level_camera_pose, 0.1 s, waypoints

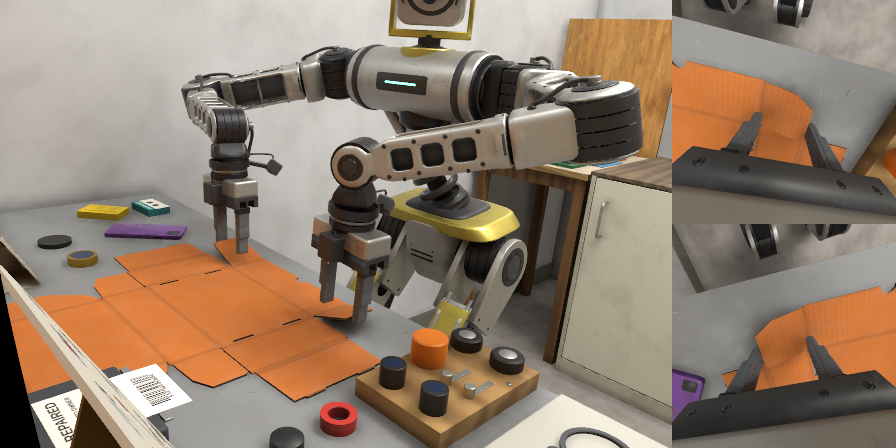R -170 358 985, 4 100 -5, 65 -6 -76, 60. L 30 359 752, -4 100 4, 65 6 -75, 60. Base. Camera 391, 2 30 95, 100 -5 0
R457590496504600495565494424060 L507590438496600504565506425060 B500500500

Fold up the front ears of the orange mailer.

R461583493504600495566493425059 L504583442495600505565507425059
